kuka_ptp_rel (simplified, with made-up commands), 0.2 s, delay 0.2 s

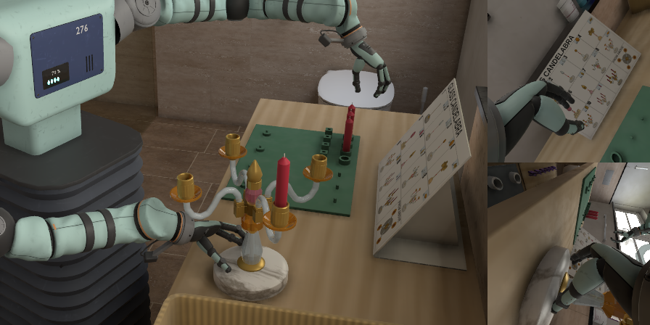R joints 40 29 -69 94 4 -26 -4, 469 36 37, 80 14 -59, -12 99 8, 78, tips 3 -6 103, 14 87 105, 3 84 106. L joints 28 81 -15 83 96 -70 29, 516 531 246, 1 0 -100, -100 -7 -1, 35, tips 12 -16 105, 20 -63 106, 5 -63 105. Torso joints 290. Base. Camera 1036 -834 818, -47 74 -48, 84 55 2

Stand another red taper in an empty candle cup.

R: PTP_REL {A1 -0.11, A2 -0.13, A3 -0.01, A4 -0.34, A5 -0.17, A6 0.28, A7 -0.06}
R: GRIP(74.6)
L: PTP_REL {A1 -8.36, A2 0.72, A3 3.83, A4 -1.55, A5 -0.72, A6 5.43, A7 -2.48}
L: GRIP(35.0)
SET_torso({t1 1.2})
